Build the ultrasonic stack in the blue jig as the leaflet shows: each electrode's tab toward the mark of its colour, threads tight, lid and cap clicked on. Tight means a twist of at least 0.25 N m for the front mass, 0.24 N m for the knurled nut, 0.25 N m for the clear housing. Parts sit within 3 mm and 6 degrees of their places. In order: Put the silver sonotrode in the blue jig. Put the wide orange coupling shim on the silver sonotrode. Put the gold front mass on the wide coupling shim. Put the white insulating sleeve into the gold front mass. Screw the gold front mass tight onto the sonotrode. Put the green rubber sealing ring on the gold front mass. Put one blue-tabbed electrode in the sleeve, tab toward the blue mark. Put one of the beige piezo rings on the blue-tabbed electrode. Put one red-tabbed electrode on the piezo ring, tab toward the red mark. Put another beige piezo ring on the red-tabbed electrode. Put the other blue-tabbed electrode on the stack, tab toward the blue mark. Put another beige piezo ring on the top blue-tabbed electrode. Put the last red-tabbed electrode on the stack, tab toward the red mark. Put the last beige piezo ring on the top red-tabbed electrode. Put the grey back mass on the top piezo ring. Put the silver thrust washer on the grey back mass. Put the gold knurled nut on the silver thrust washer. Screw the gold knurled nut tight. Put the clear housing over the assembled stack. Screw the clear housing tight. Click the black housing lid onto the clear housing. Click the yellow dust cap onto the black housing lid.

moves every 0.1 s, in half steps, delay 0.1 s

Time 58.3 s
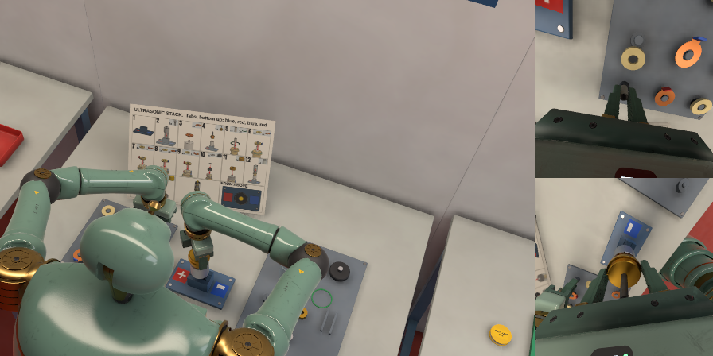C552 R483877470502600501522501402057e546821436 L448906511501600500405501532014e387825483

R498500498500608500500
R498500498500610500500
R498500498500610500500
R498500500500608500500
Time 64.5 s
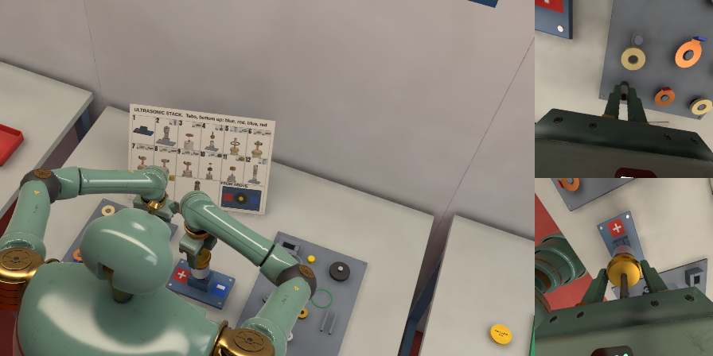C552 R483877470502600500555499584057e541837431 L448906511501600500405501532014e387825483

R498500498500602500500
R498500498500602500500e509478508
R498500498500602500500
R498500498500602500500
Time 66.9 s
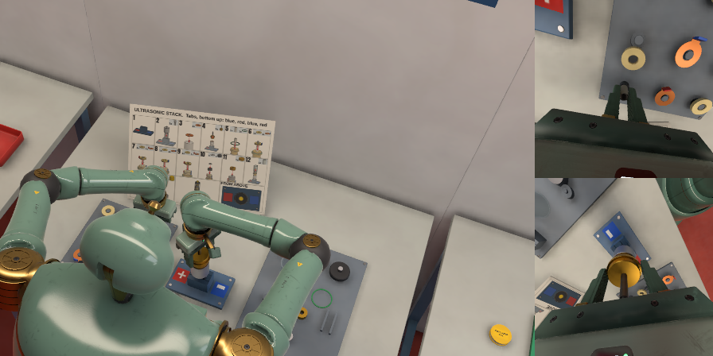C552 R483877470502600500428502430057e546814437 L448905511501600500405501532014e387825483

R498500498500512500500
R500500498500510500500
R500500498500508500500
R500500498500508500500
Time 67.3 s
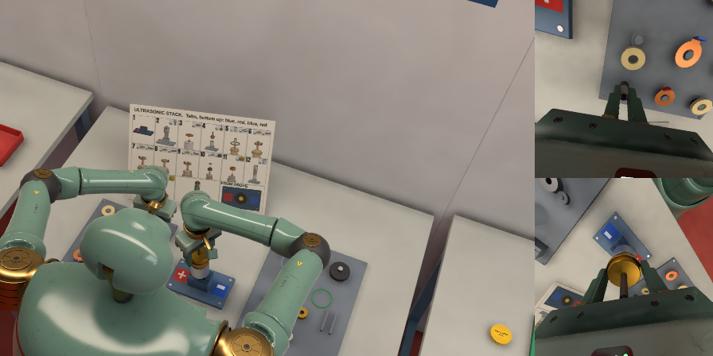C552 R483877470502600500423502437057e546814437 L448906511501600500405501532014e387825483

R498500498500510500500
R498500498500514500500
R498500498500518500500
R500500498500516500500
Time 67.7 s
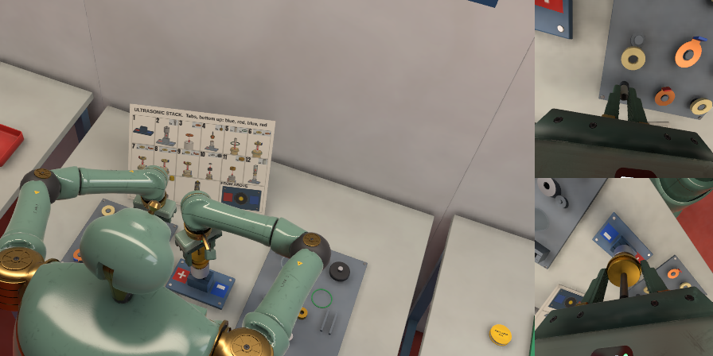C552 R483877470502600500419502441057e546813437 L448906511501600500405501532014e387825483

R500500498500512500500
R500498498500500500500
hold
hold
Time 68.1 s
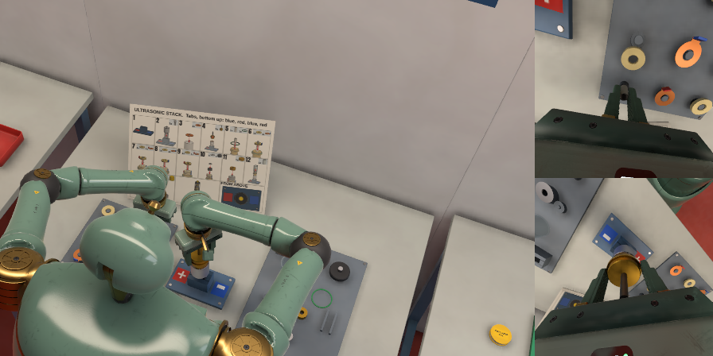C552 R483877470502600500416502445057e546813437 L448906511501600500405501532014e387825483

hold
hold
R498498500500498500515
R498498500500498500513
hold
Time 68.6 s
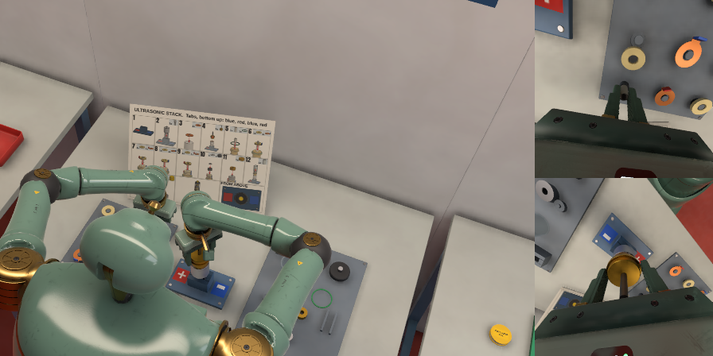C552 R483877470501600501417502444071e546813437 L448905511501600500405501532014e387825483

hold
hold
R500490498
R500476498
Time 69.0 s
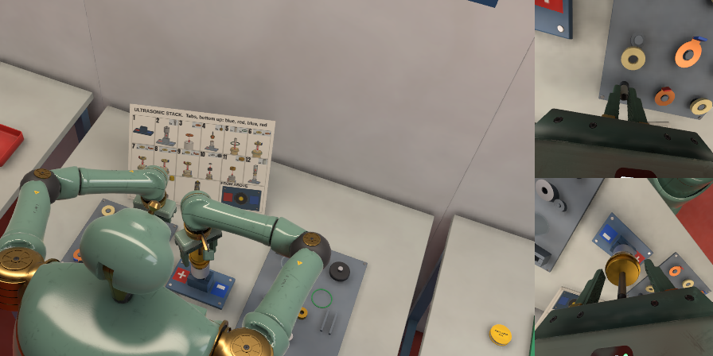C552 R483877470502600500417502444070e546813438 L448906511501600500405501532014e387825483

R500452498
R502430498
R513416499500502500500 L500488500
R528412496500504500507 L500474498
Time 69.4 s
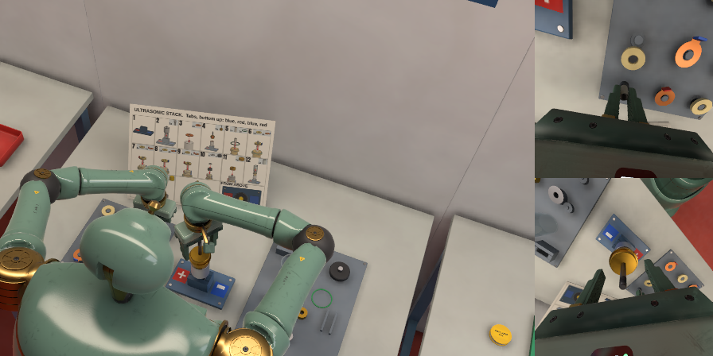C552 R483865470501600501417502444070e547806438 L448905511501600500405501532014e387825483

R550434494498506500500 L503450495
R570466490498508500500 L509430488
R586502490500510500500e563510454 L527418471
R596528490500510500500e567530447 L541416451
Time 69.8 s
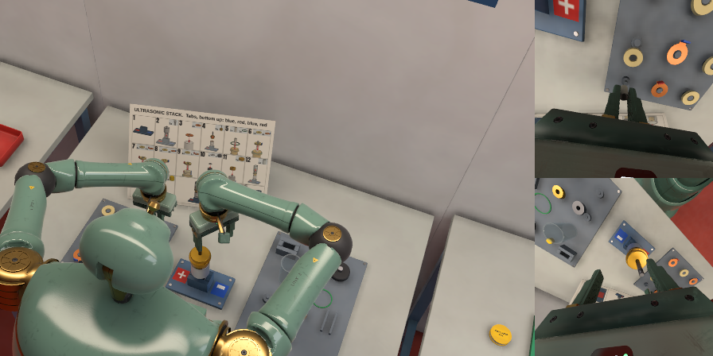C552 R494854469501600501414501449077e554796433 L450894509501600500405501532014e385820484

R601546489500510500500e563538444 L552416439
R599552488498510498500e557538443 L553418435
R597554488498510498500 L555420434
R596554490500510500500 L555418434
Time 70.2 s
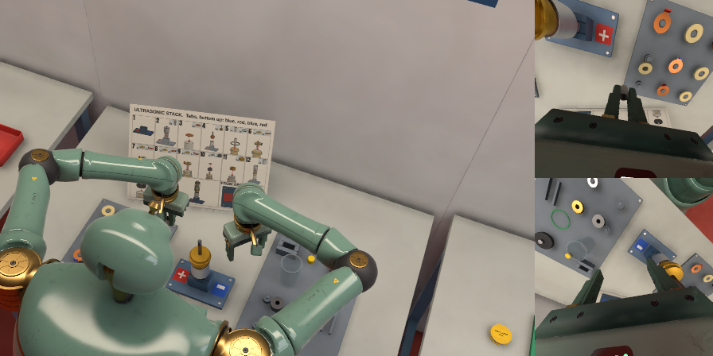C552 R515864467501600500411501455077e568803421 L460877497501600500405501532014e389810487

R597554488500510500500 L555418432
R597554488500510500500 L553418434
R594554489500510498500 L553420435
R594554489502510498500 L553422435
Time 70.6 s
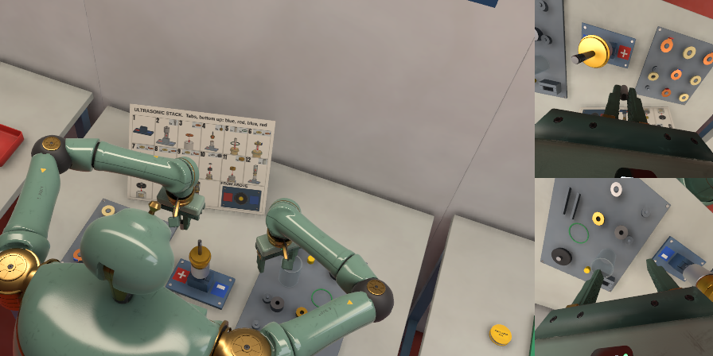C552 R535876465501600499408501461077e577811409 L471861483500600500405500533014e398799487

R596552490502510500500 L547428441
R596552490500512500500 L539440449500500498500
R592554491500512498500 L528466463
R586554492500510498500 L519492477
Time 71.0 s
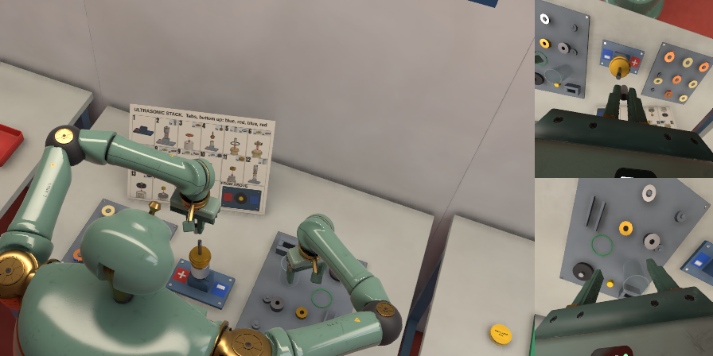C552 R555887462501600499405501469077e581816398 L480847472501600501405501532014e409787485

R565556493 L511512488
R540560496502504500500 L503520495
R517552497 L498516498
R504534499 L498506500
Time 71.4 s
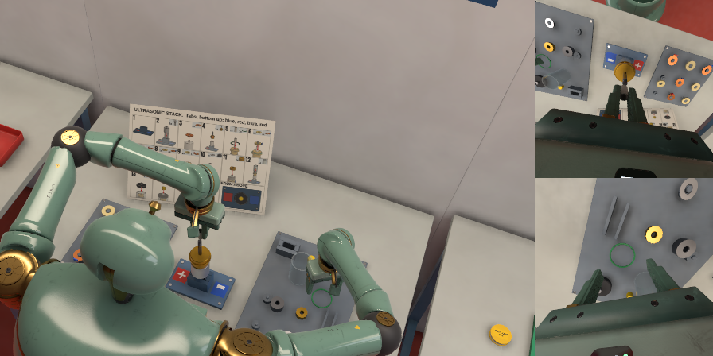C552 R568899461501600499404501473077e581820394 L482849470501600500405501532014e412787485

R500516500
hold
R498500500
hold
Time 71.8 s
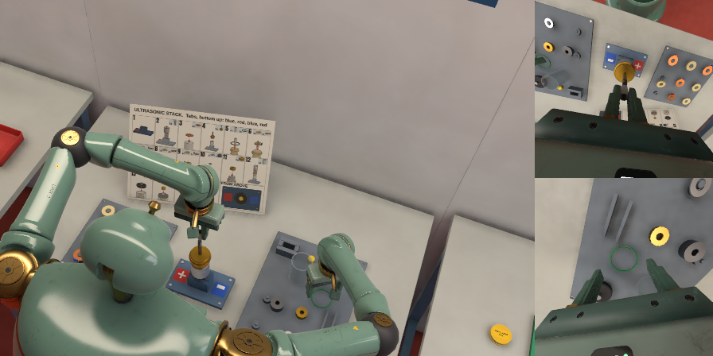C552 R568903461501600500404501473077e581823394 L482850470501600500405501532014e412787485

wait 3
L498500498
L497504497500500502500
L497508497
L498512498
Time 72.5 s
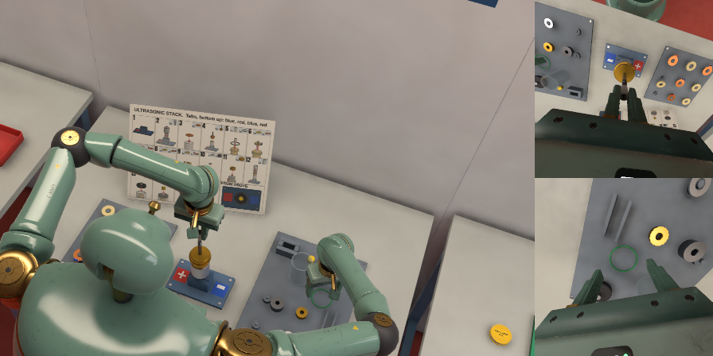C552 R568903461501600500404501473077e581823394 L482850470500600500405500532014e412788485

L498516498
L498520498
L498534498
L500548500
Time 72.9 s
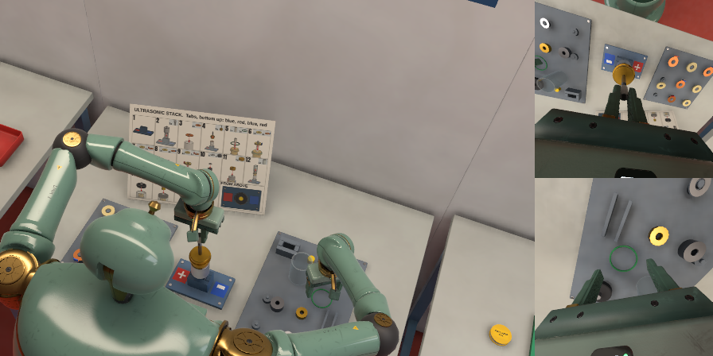C552 R568903461501600500404501473077e581823394 L482854469500600500405500532014e412790485

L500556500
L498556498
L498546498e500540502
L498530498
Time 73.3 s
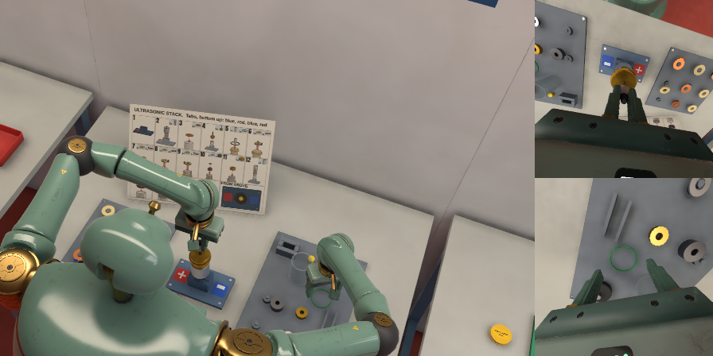C552 R568903461501600500404501473077e581823394 L482865470500600500405500532014e413797485

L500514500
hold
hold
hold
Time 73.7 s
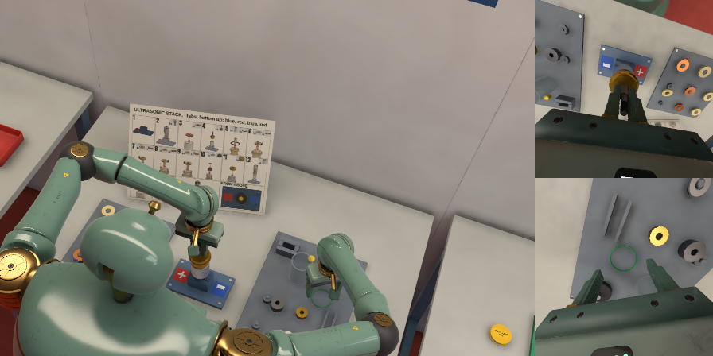C552 R568903461501600500404501473077e581823394 L482869470500600500405500532014e413801486

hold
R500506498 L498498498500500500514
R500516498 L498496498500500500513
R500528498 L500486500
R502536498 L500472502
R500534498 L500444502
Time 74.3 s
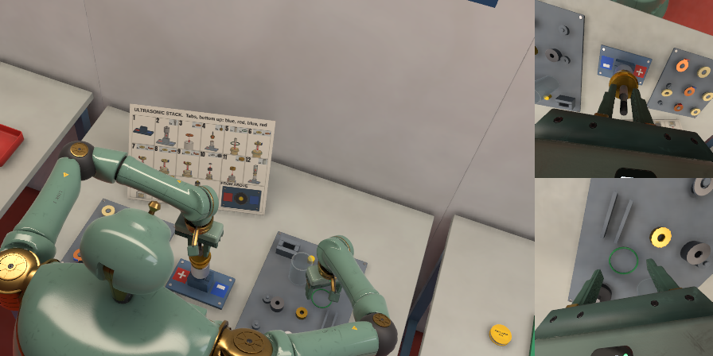C552 R568906461501600500404501473077e580824395 L482868469500600500405500532027e413800486

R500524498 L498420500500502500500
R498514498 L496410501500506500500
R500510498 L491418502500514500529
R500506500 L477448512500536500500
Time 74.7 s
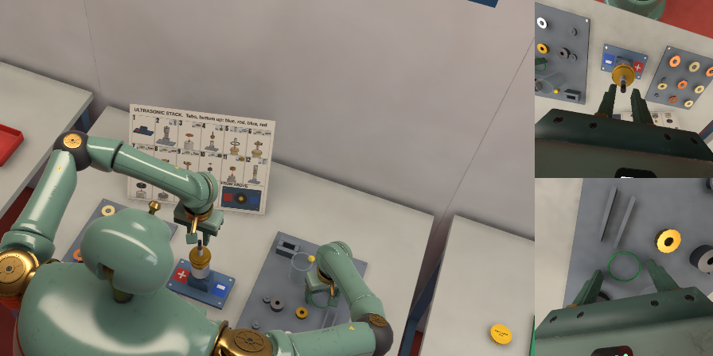C552 R568912461501600500404501473077e579827396 L481853470500600500406500534027e412790485

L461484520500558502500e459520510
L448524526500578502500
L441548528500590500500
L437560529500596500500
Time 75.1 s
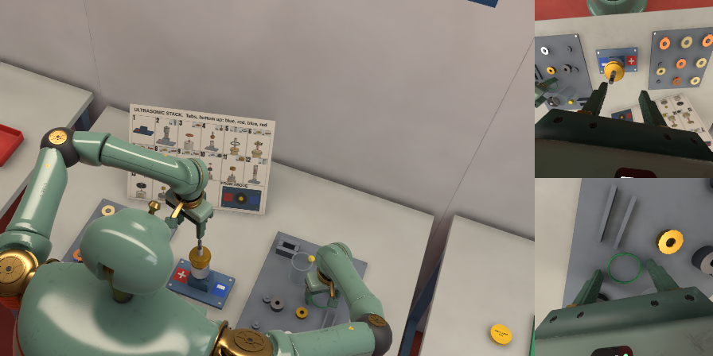C552 R568912461501600500404501473077e578827396 L474848473500600500426500567056e404792487

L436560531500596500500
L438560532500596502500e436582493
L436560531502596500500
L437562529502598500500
